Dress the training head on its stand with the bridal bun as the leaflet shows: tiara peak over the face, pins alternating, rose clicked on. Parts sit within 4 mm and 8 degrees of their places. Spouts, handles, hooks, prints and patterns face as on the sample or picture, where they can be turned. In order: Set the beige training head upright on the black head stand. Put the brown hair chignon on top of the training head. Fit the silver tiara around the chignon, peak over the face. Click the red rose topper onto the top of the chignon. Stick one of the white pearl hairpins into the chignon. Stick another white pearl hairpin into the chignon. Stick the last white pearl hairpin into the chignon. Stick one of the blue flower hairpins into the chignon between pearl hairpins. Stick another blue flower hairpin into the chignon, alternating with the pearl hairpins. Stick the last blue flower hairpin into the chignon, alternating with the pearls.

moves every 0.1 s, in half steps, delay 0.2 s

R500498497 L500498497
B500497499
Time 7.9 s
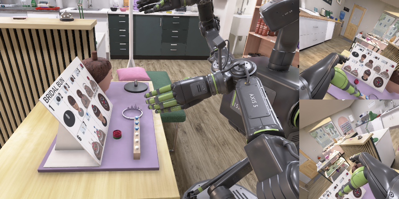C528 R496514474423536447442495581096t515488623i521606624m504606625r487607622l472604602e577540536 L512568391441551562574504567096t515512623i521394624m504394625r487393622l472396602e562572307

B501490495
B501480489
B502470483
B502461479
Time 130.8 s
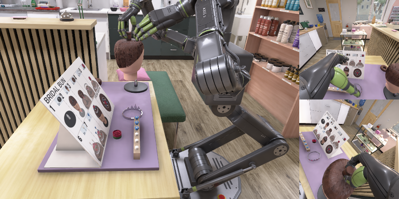C528 R473554525509599488414502448018t515529624i523563625m506562626r490543556l478542551e513557593 L500536446467580550590511543096t515512623i521394624m504394625r487393622l472396602e542544371

R522500521500536500500
R522500521500532500500e524486519
R521500519498530501500e529482523
R520500518498526501500e525488521
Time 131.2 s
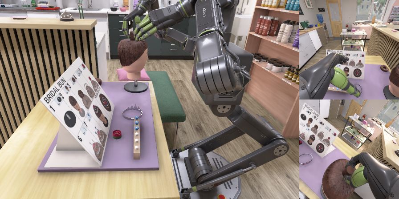C528 R478554529505599486403501474018t515529624i523563625m506562626r490543556l478542551e517556597 L500536446467580550590511543096t515512623i521394624m504394625r487393622l472396602e542544371

R516500513500520500500e517492515
R512502508500514500500e513492510
R509498505500508500500e513492510
R505496503500506500500e511490507
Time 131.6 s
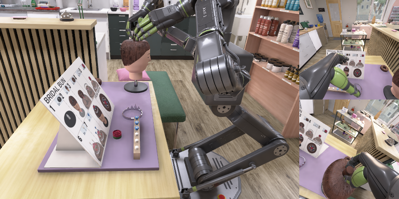C528 R481556533501599484400500493018t514529624i523563625m506562626r490543556l478542551e523553601 L500536447467580550590511543096t515512623i521394624m504394625r487393622l472396602e542545371

R504494502e508492504
R503494500
hold
hold
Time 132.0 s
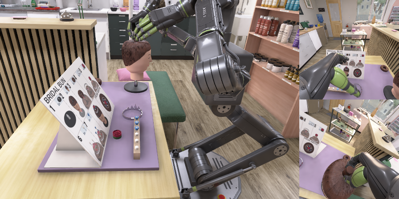C528 R482557534501599484400500499018t514529624i523563625m506562626r490543556l478542551e525552603 L500536446467580550590511543096t515512623i521394624m504394625r487393622l472396602e542545371

hold
hold
hold
R503492497
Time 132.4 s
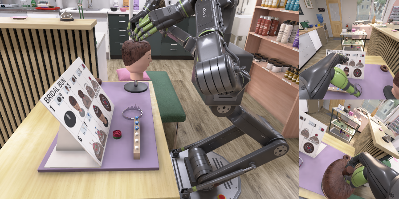C528 R482557534501599484400500498018t514529624i523563625m506562626r490543556l478542551e525552603 L500536446467580550590511543096t515512623i521394624m504394625r487393622l472396602e542545371

hold
hold
hold
R501494502
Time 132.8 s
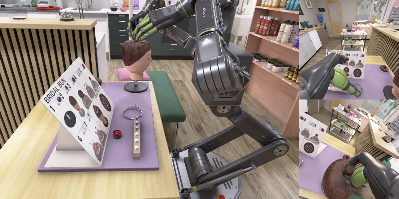C528 R482557534501599484400500498018t514529624i523563625m506562626r490543556l478542551e525552602 L500536446467580550590511543096t515512623i521394624m504394625r487393622l472396602e542545371

R497496503500498500500
R494500505
R495502504500498500500
R497504503
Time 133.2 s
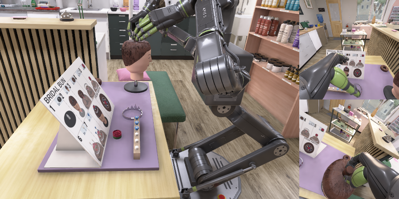C528 R482557534501599484400501498018t514529624i523563625m506562626r490543556l478542551e525552603 L500536446467580550590511543096t515512623i521394624m504394625r487393622l472396602e542545371

R501504502
R503504500
R502504499
R502504499
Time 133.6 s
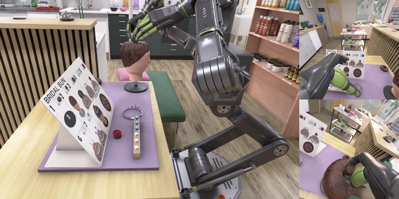C528 R480559535501599484400501497018t514529624i523563625m506562626r490543556l478542551e525553604 L500536446467580550590511543096t515512623i521394624m504394625r487393622l472396602e542545371

R503504500
R503506500
R503506500
R502506499
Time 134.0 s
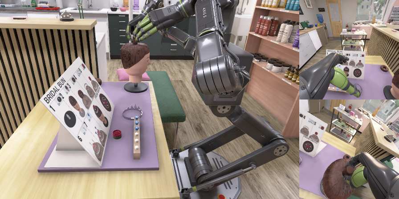C528 R480561535501599484400501497018t514529624i523563625m506562626r490543556l478542551e526555604 L500536446467580550590511543096t515512623i521394624m504394625r487393622l472396602e542545371

R503504497
R505504496
R506504498
R504504499
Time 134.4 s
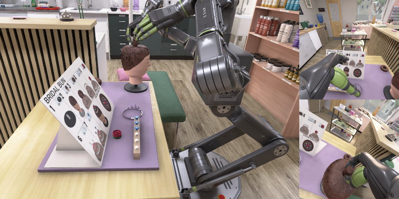C528 R481564535501599484400501497018t514529624i523563625m506562626r490543556l478542551e526556605 L500536446467580550590511543096t515512623i521394624m504394625r487393622l472396602e542545371

R503504497
R505504496
R505504496
R506504498
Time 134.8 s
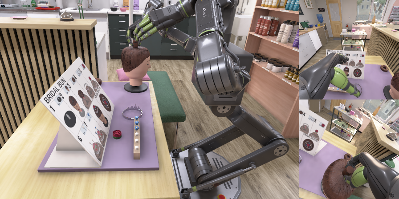C528 R481566534501599484400501497018t514529624i523563625m506562626r490543556l478542551e527557605 L500536447467580550590511543096t515512623i521394624m504394625r487393622l472396602e542545371

R506504498
R503504497
R503506497
R503506497
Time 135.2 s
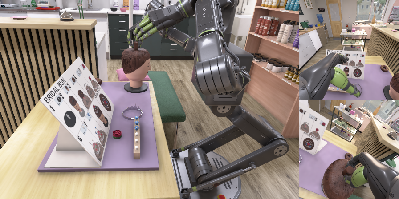C528 R482569534501599484400501497018t514529624i523563625m506562626r490543556l478542551e527558606 L500536446467580550590511543096t515512623i521394624m504394625r487393622l472396602e542545371

R504504499
R503504500
R502494499
hold
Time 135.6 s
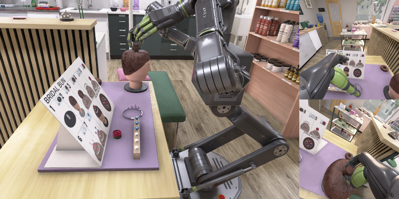C528 R482570533501599484400500497018t514529624i523562625m506562626r490543556l478542551e527559606 L500536446467580550590511543096t515512623i521394624m504394625r487393622l472396602e542545371

hold
hold
hold
hold
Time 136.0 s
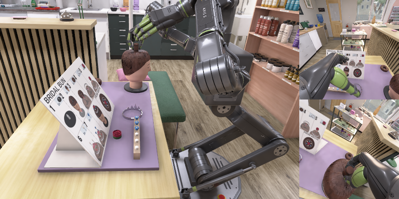C528 R482570533501599484400501497018t514528624i523562625m506562626r490543556l478542551e527559606 L500536446467580550590511543096t515512623i521394624m504394625r487393622l472396602e542545371

Rt503524492
R502498499t501512497i499494498m500493497
Rt500499500i500501500m500501500
Rt500498500i500503500m500503500
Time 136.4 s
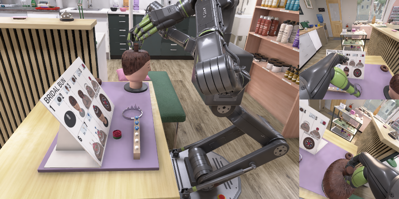C528 R482570533501599484400500497019t513528624i523562625m506562626r490543556l478542551e527559606 L500536446467580550590511543096t515512623i521394624m504394625r487393622l472396602e542545371

Rt500496500i500505500m500504500
Rt501490500i500512500m500513500r500498502l500499501
Rt501478500i500522500m500525498r500499504l500499503
Rt501470500i500531500m500533499r500498507
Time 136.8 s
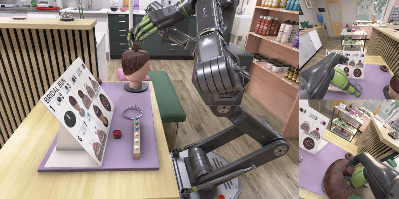C528 R482570533501599484400501497026t513525624i523566625m506566626r490543556l478542551e527559606 L500536446467580550590511543096t515512623i521394624m504394625r487393622l472396602e542545371

Rt501472499i500528499m500531499l501499506
Rt501481499i500517499m500519500r500500504l500500504
Rr500500502l500500503
Ri500504499r500500502l500500502
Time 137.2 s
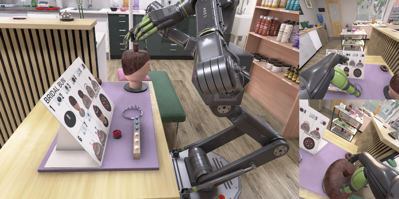C528 R482570533501599484400501497092t514494624i523599625m506602625r490541563l478540556e527559606 L501536446466580550590511543096t515512623i521394624m504394625r487393622l472396602e542545371

hold
Rr500500502
Ri500501500r500499501
Rr500499501l501499501
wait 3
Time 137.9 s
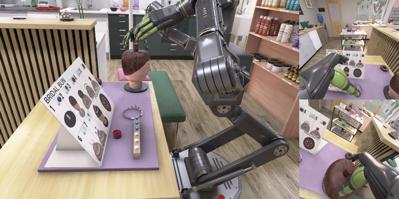C528 R482570533501599484400501497096t515488623i524606624m506606625r490540566l479539559e527559606 L501536446466580550590511543096t515512623i521394624m504394625r487393622l472396602e542545371

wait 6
R501490502
R501476502
R502466499
R502462499
R495464507500498500500
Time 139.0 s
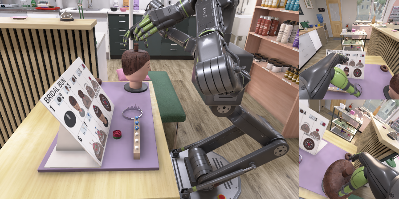C528 R482567533501599484400500497096t515488623i524605624m506606625r490540566l479539560e527558606 L501536446466580550590511543096t515512623i521394624m504394625r487393622l472396602e542545371

R484470518501494502500
R470482532503490500500
R454496545504484499500
R435512550506480501500
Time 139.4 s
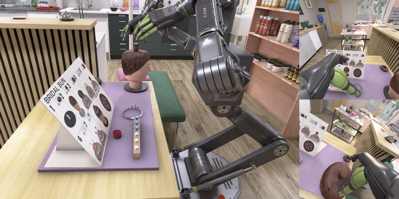C528 R480560536501599485400500494096t515488623i524605624m506606625r490540566l479539560e526555604 L501536446466580550590511543096t515512623i521394624m504394625r487393622l472396602e542545371

R424528549507476502500
R419546540507474502500
R419558527507474502500
R422566512507474505500e481526490
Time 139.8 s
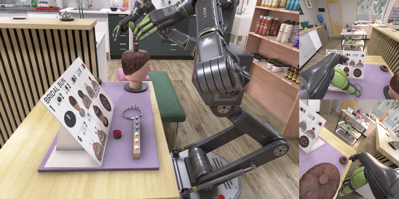C528 R465564547503599489403501478096t515488623i524605624m506606625r490540566l479539560e526560606 L501536446466580550590511543096t515512623i521394624m504394625r487393622l472396602e542545371

R426570501507476505500e477524485
R430574490505478503500e472524479
R432576483504480505500
R435578478504482505500
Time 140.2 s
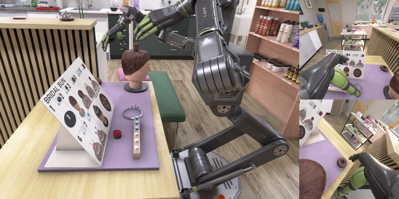C528 R448579549503600495408501460096t515488623i524605624m506606625r490540566l479539560e522565603 L500536447466580550590511543096t515512623i521394624m504394625r487393622l472396602e542544371

R439580475504484505500
R440580474503486503500
R442580473503488503500
R446574475503490503500
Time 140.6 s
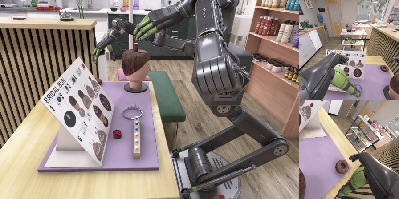C528 R433597545502600497414500448096t515488623i524605624m506606625r490540566l479539560e515572597 L500536446467580550590511543096t515512623i521394624m504394625r487393622l472396602e542545371

R451566478503490503500
R462550485
R474532490501496502500
R486516496
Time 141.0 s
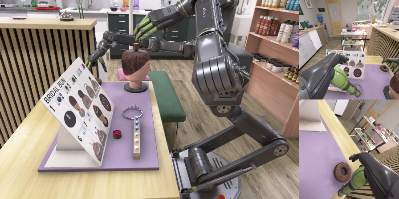C528 R421613540501600499419500442096t515488623i524605624m506606625r490540566l479539560e508579587 L500536446467580550590511543096t515512623i521394624m504394625r487393622l472396602e542545371

R496504498
hold
hold
hold
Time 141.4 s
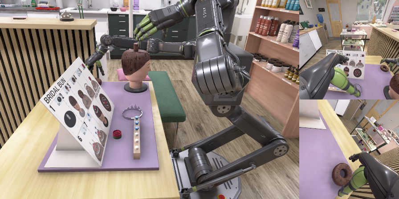C528 R419617539500600499419500441096t515488623i524605624m506606625r490540566l479539560e505580583 L500536446467580550590511543096t515512623i521394624m504394625r487393622l472396602e542545371

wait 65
R502512499
R502526499e501506502
R500532500
R501530502
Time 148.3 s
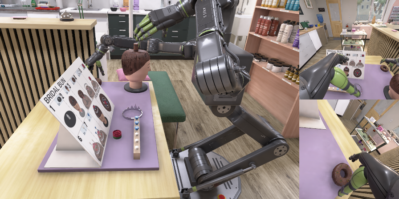C528 R418617539500600499419500441096t515488623i524605624m506606625r490540566l479539560e505581583 L500536446467580550590511543096t515512623i521394624m504394625r487393622l472396602e542545371

R502526499
R502518499
R502510499
R503502500
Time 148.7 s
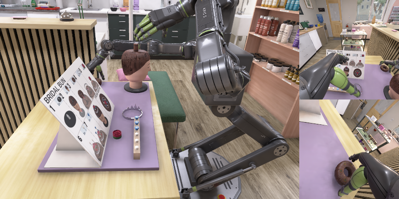C528 R418624539500600499419500441096t515488623i524605624m506606625r490540566l479539560e506583583 L500536446467580550590511543096t515512623i521394624m504394625r487393622l472396602e542545371

hold
hold
hold
hold
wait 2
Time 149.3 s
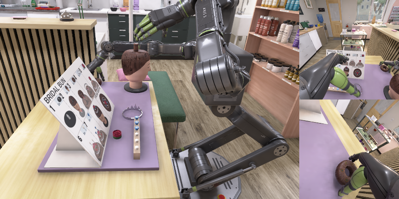C528 R418626539500600499419500441096t515488623i524605624m506606625r490540566l479539560e506584583 L500536446467580550590511543096t515512623i521394624m504394625r487393622l472396602e542545371

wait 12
Rt500509501i500493501m500495500
Ri500492501
Ri500493501m500495500
Rt500505500i500495500m500495500
Rt500506500i500495500m500495500
Rt500506500m500495500
Rt500501500i501500500m500495500
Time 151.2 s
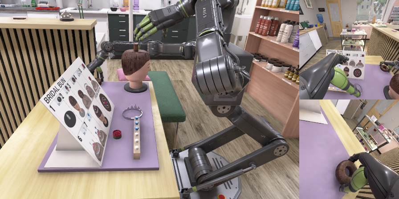C528 R418626539500600499419500441084t515498624i523596625m506599625r490540566l479539560e506584583 L500536446467580550590511543096t515512623i521394624m504394625r487393622l472396602e542545371

Rm500495500
Rt500507501i500497501m500498501
Rt500516501i499493501m500496500r500500498l500501498
Rt501522500i499490501m500493500r500500497l501500497
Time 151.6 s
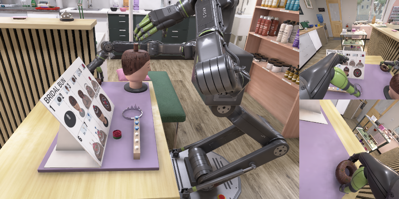C528 R418626539500600499419500441082t515498624i524595625m506595625r490540566l479539560e506584583 L500536446467580550590511543096t515512623i521394624m504394625r487393622l472396602e542545371

Rt501521500m500491500
Ri499489501r500500497l501500497
Rt501519500r500500497
Rl500500498
Rr500500497l500500498
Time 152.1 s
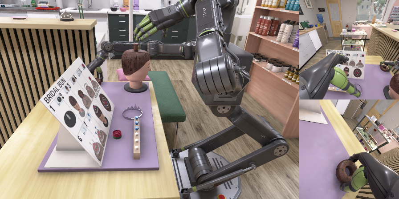C528 R418626539500600499419500441078t515502624i524595626m506596625r490540563l479539556e506584583 L500536446467580550590511543096t515512623i521394624m504394625r487393622l472396602e542545371

hold
Rr500501497l500501498
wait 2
R503494500r500501498l500501499
R503484500
R503470500
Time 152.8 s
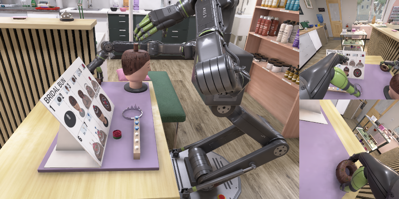C528 R418626539500600499419500441078t515502624i524595626m506596625r490541558l479540553e506584583 L500536446467580550590511543096t515512623i521394624m504394625r487393622l472396602e542545371

R504454499r499501499l500501499
R507440499500502500500
R518422500
R530410499500504500500
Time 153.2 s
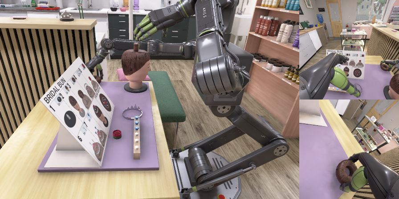C528 R419621539500600499419500441078t515502624i524595626m506596625r490541556l478541552e506582584 L500536446467580550590511543096t515512623i521394624m504394625r487393622l472396602e542545371

R541402500500506500500e513456525
R548400499500506500500e515452524
R556402499502508499500
R561406496502510499500
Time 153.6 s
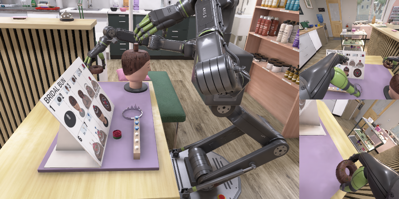C528 R424602539500600499418500443078t515502624i524595626m506596625r490542556l478542551e508574588 L500536446467580550590511543096t515512623i521394624m504394625r487393622l472396602e542545371

R563408495500510500500
R567410497499512498500
R573412495500512497500
R576416492500514497500e521454514
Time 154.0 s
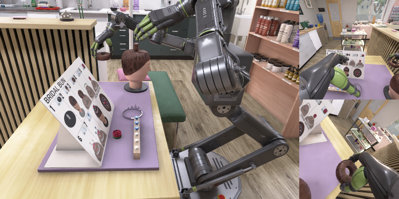C528 R437582538500600500414500449078t515502624i524595626m506596625r490542556l478542551e512565593 L500536446467580550590511543096t515512623i521394624m504394625r487393622l472396602e542545371

R579420490500516500500e519458510
R585426490500518500500e522460511
R592438489500520500500e520464509
R595452487499522498500e519470508
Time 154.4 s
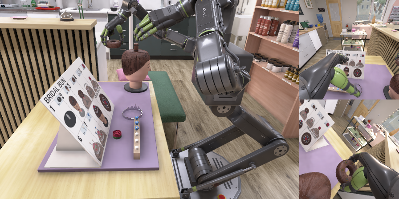C528 R453564537501600500409501459078t515502624i524595626m506596625r490542556l478542551e516557596 L500536446467580550590511543096t515512623i521394624m504394625r487393622l472396602e542545371

R591476488499520498500e519480510
R581498488502518499500
R558510492500512500500
R537514495500506500500
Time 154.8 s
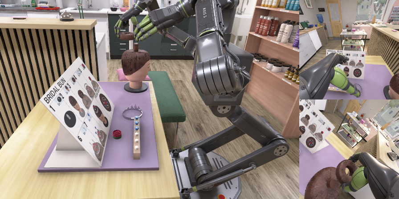C528 R473555535500600500404500474078t515502624i524595626m506596625r490542556l478542551e521550598 L500536446467580550590511543096t515512623i521394624m504394625r487393622l472396602e542545371

R517510499
hold
R502498499499500498500
R502498499
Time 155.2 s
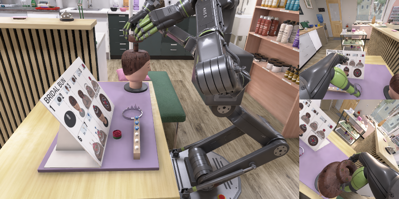C528 R482557534500600500402500480078t515502624i524595626m506596625r490542556l478542551e523550600 L501536446467580550590511543096t515512623i521394624m504394625r487393622l472396602e542545371

hold
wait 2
R500500500
R498500501
hold
